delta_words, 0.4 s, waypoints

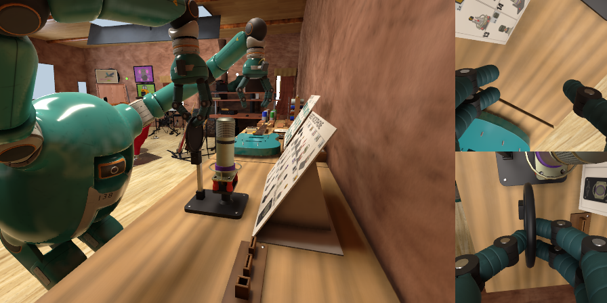R -80 63 532, 8 100 -2, 96 -8 -26, 0, tips 0 -8 145, 12 7 146, -12 6 146. L 96 34 796, 0 100 0, -97 0 -25, 58, tips 0 38 145, 12 -37 146, -12 -37 147. Base. Camera 328, 0 26 97, 100 1 0

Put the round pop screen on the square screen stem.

R left 21 up 27 away 81 tipaway 0t500508497i500495498m500493497 L right 1 open 1t500500501i500500500m500499500
